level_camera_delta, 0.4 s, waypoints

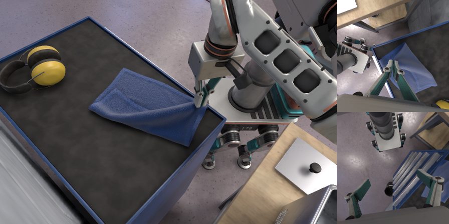R 219 413 776, 0 100 0, 5 0 -100, 144. L 136 509 380, 0 100 -1, -95 0 -30, 3. Camera 1596, 8 83 55, 100 -10 0

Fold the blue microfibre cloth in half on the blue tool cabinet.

R500500500500500500501 L515506516500501500497
